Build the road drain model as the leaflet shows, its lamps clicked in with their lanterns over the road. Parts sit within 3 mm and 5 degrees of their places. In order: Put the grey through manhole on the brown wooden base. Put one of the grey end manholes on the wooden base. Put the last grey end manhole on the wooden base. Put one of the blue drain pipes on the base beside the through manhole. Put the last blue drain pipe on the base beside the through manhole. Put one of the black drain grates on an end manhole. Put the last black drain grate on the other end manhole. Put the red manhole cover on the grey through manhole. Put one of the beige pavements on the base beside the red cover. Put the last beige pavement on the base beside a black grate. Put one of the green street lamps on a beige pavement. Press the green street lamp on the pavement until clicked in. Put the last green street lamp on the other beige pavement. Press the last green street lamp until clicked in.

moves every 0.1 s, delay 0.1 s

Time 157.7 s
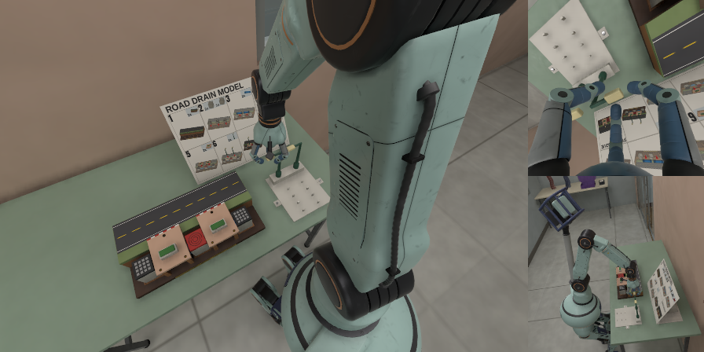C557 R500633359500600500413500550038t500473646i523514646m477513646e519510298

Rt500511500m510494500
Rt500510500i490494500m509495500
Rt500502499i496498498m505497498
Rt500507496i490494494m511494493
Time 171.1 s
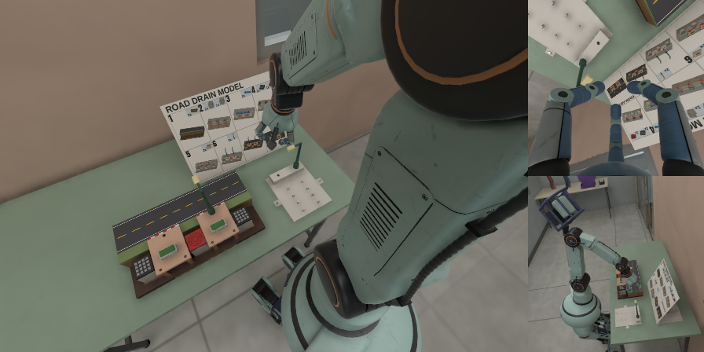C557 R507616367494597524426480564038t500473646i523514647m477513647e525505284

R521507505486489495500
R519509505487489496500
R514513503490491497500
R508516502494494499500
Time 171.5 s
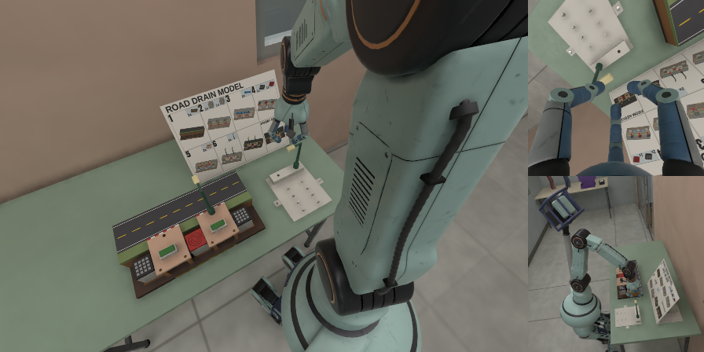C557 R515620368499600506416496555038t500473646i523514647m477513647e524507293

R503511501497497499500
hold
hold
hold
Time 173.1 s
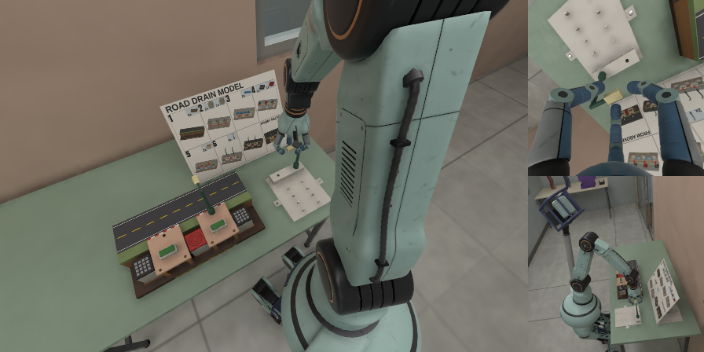C557 R517633368500600500413499550038t500473646i523514647m477513647e523511304

Rt500511500i490494500m511494500
hold
Rt500512500i489494500m511494500
Rt500502499i496498498m504498498
Rt500506497i491495495m509494494
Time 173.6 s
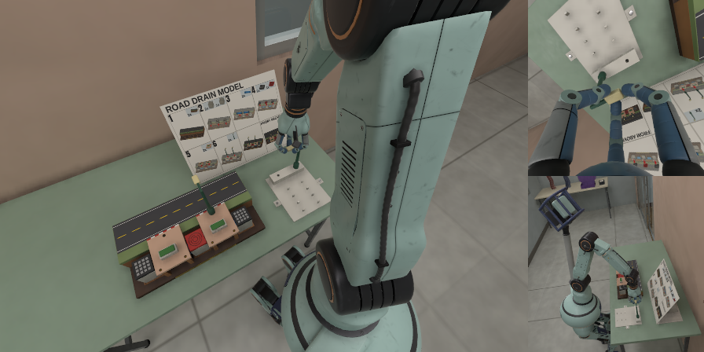C557 R517633368500600501413499550017t500484647i515509647m486509648e523511304

Rt500511493i485491490m516490489
Rt500513493i484491490m517490489
Ri485492491m516490490
Ri486492492
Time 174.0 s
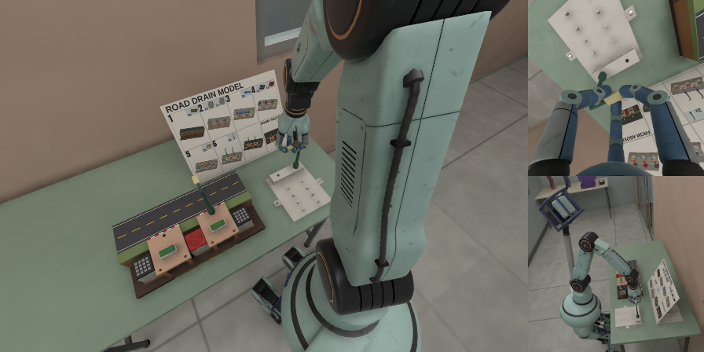C557 R517633368500600501413499550014t500484645i513507645m487508646e523511304

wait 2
R500487500
R499474498500501500500
R496468488500506500500
R492468477500511500500
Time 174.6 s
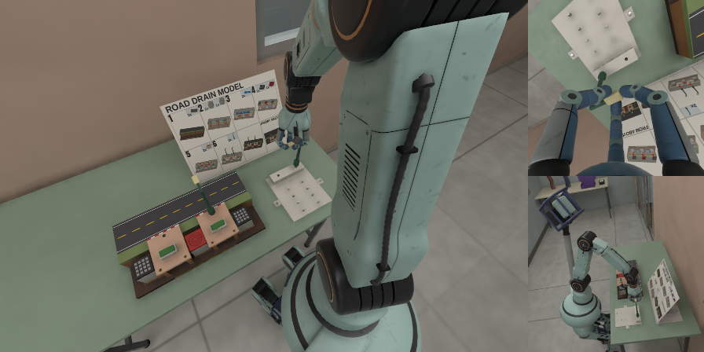C557 R517625367500600501414499552014t500484645i513507645m487508646e524508296

R488473467500515500500
R484478459499517500500
R479482455499517499500
R477485456499517499500
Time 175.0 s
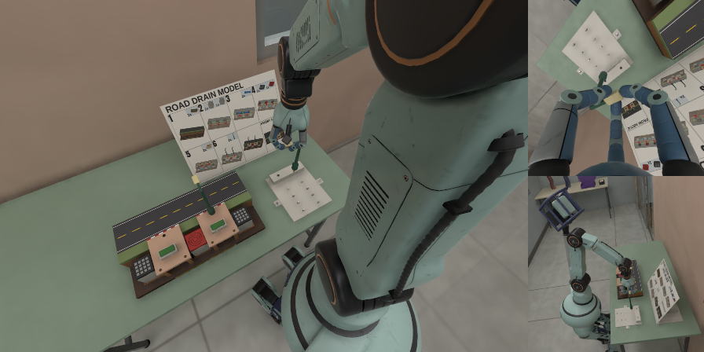C557 R512615354500600501426499567014t500484645i513507645m487508646e526505282

R474487459499518500500m515489491
R471488461499518500500
R467489463499517501500
R464490465499517501500
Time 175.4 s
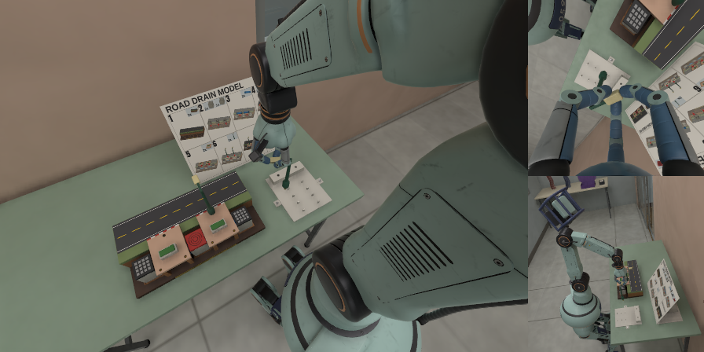C557 R501609336501600501447500585014t500484645i513507645m487508646e533503267

R460491469499517500500
R457493474499517500500
R454494478499517501500
R452494480499518501500
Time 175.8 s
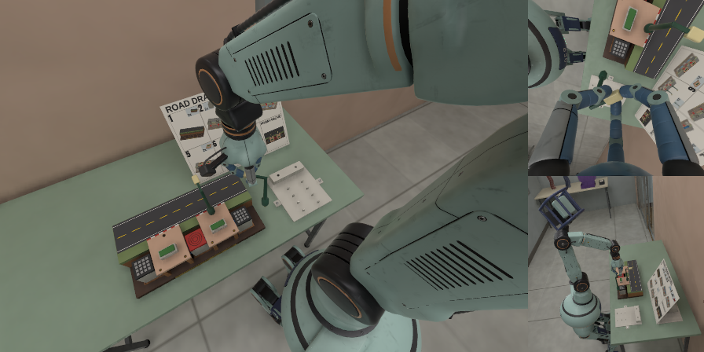C557 R481604320502600501474500596014t500484645i513507645m487507646e539503270

R451495484499518501500
R449496487499517501500
R448497490499517501500
R447499492499518501500
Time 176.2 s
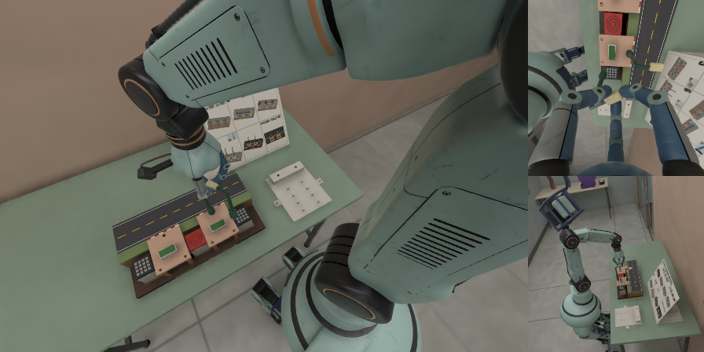C557 R460602313502600500500500600014t500484645i513507645m487507646e528504279

R447500495499518501500
R446501497500517501500i487492493m515488490
R446503498500517501500
R448505499499517501500
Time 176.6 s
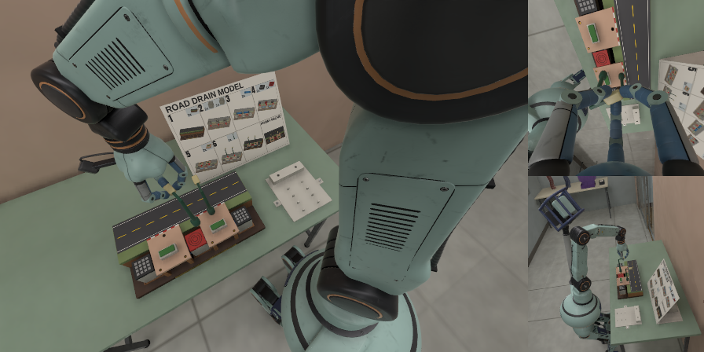C557 R437602311502600499526500596014t500484645i513507645m487507646e511509286

R453510501499516501500
R460514502500514501500
R475519501500510501500
R489521500500505501500
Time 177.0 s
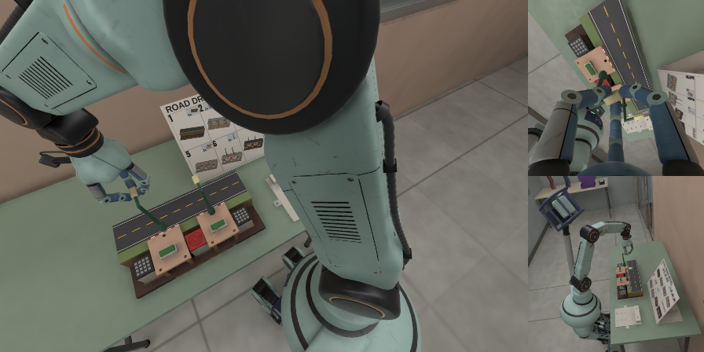C557 R420605311501600498546501589014t500484645i512507645m487507646e498514289

R497513500
hold
hold
hold
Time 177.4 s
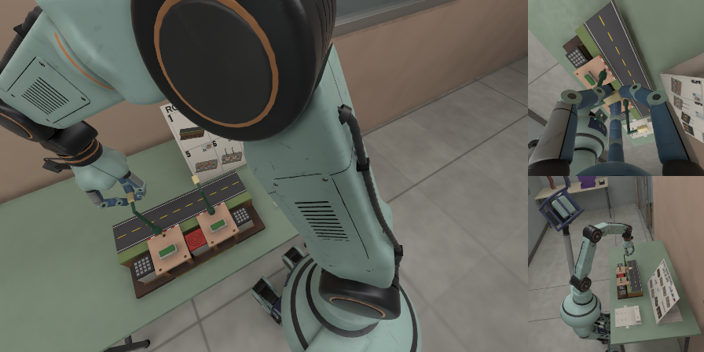C557 R417611311500600498550502587014t500484645i512507645m487507646e495516290

R499501500
R499503499500498499500
R499504499
R499505499500499500500
R500505500
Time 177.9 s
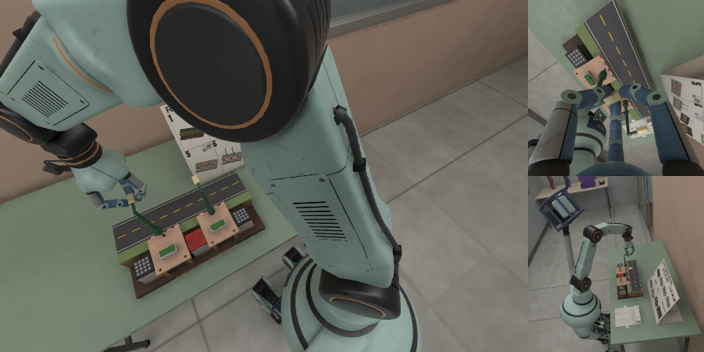C557 R416612311501600498548501588014t500484645i512507645m487507646e494517290

R500506500
R500506500
R500505500
R500505500t499513493i488492493m515488490
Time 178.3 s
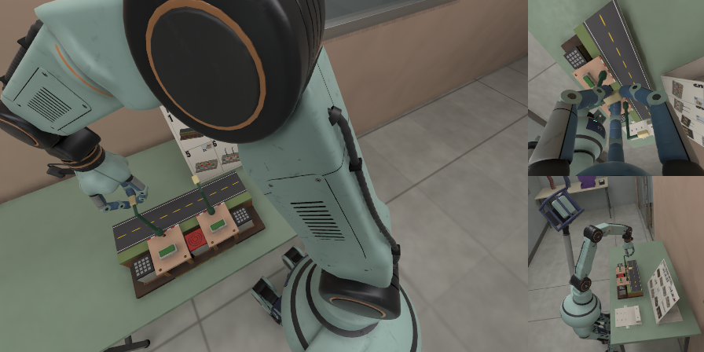C557 R416614311501600498548501588014t500484645i512507645m487507646e493517290

R501506500
R500500500
R500499499
R500500499
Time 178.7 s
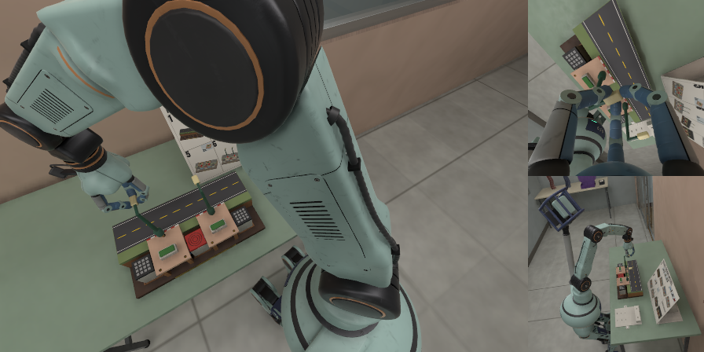C557 R416615311501600498548501588014t500484645i513507645m487507646e493517290

hold
hold
hold
R501499500
R501498501
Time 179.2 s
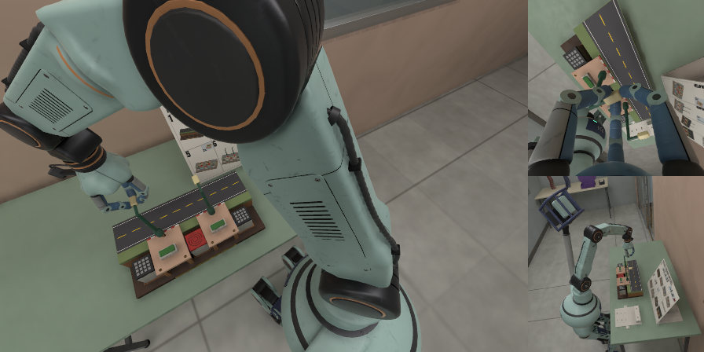C557 R417615311501600498548501588014t500484645i513507645m487507646e493517290

hold
R501499501
R501500501
hold
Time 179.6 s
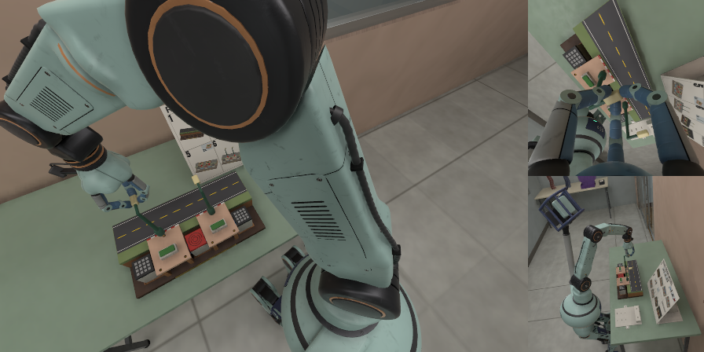C557 R417614311501600498548501588014t500484645i513507645m487507646e493517290

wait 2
R499500500
hold
R499501500t499514494i489493494
hold
R500502500
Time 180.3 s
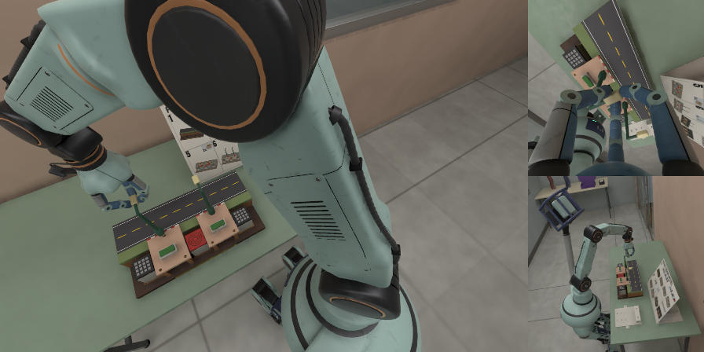C557 R417615311501600498548501588014t500484646i513507645m487507646e493517290

R500503500
R500504500
R500500500
hold
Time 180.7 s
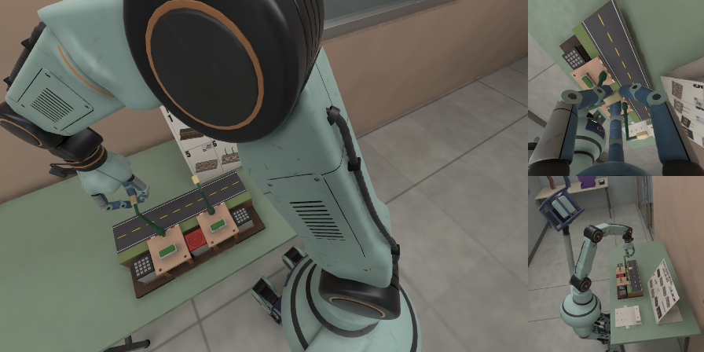C557 R416615311501600498548501588014t500484646i513507645m487507646e493517290

hold
Rt499514493
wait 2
R500499499
R499498498
R499499498t499515492
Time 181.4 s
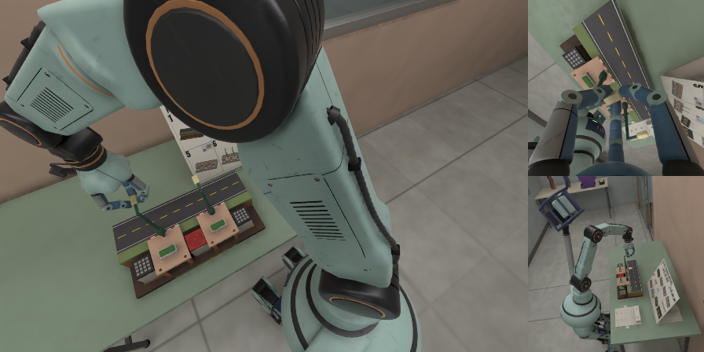C557 R416615311501600498548501588014t500484646i513507645m487507646e493517290

R499500498
hold
hold
hold
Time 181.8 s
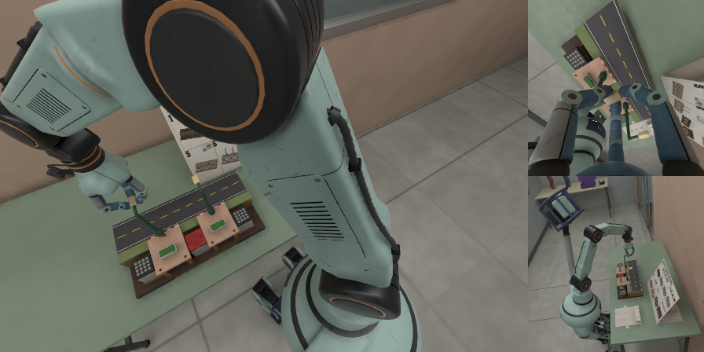C557 R416614310501600498548501588014t500484646i513507645m487507646e493517290

hold
R500501500
R500502500
R500503500
R500504500
R501504500t499514492i490493494m514487490
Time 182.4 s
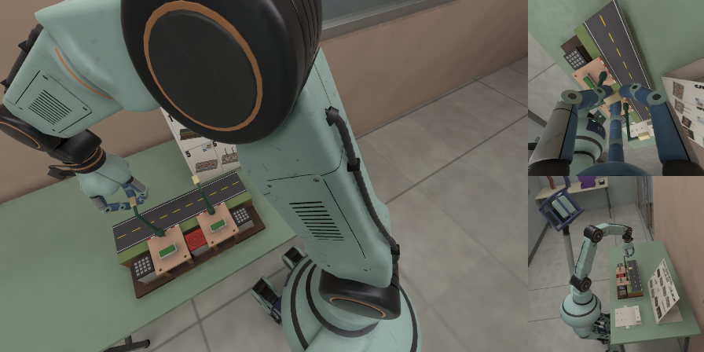C557 R416615310501600498548501588014t500484646i513507645m487507646e492517290

R501504500
R500505500
R500505500
R500505500
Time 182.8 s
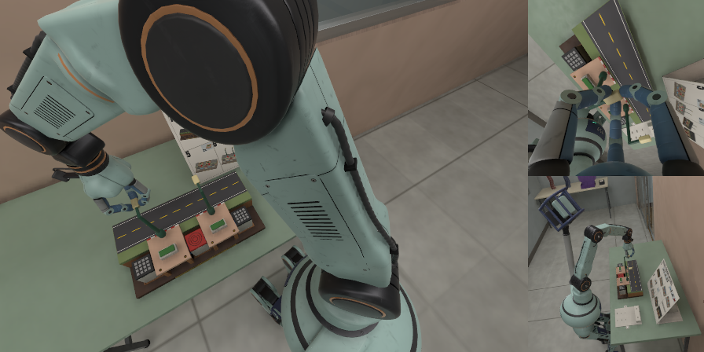C557 R416618310501600498548501588014t500484645i513507645m487507646e492518290

R500505500
R500505500
R500503500
R500501500
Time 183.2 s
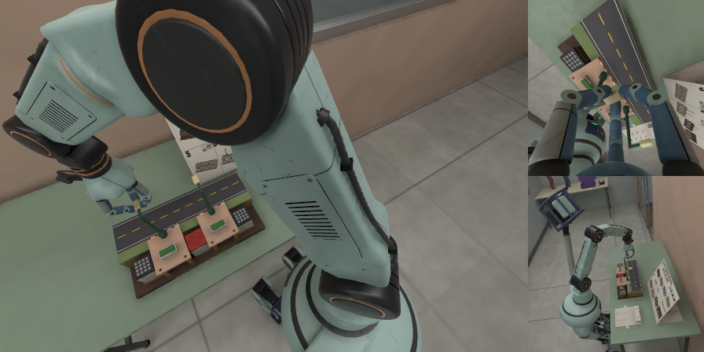C557 R416620310501600498548501588014t500484645i513507645m487507646e491518291

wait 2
R501500501
R502500501t499511494i493495496m511490493
Rt500504498i497498499m504497498
Rt500499500i501500500m499500500
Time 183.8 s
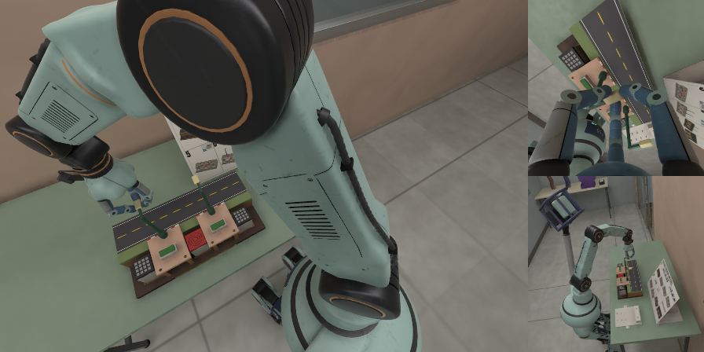C557 R417620311501600498548501588015t500484645i513507645m487507646e491518291

Rt500497500i503502500m497501500
Rt500497500i503502500m497502500
hold
Ri502501500m497502500
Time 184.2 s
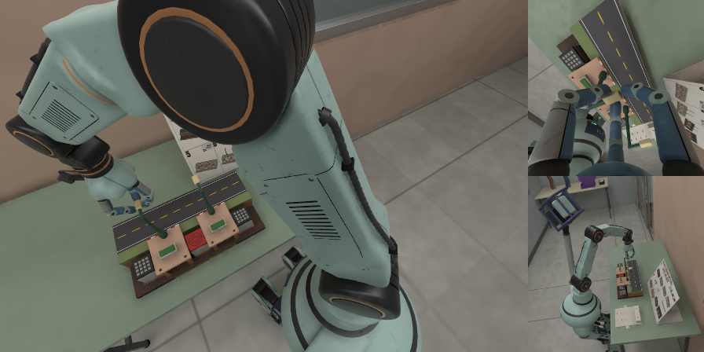C557 R417620311501600498548501588021t500481646i515508645m484508646e491518291

Rt500499500i502502500
Rt500498501i502502501
Ri502502501
Rm499501501
hold
Rm499501500
R500499500i501500500
R500495500
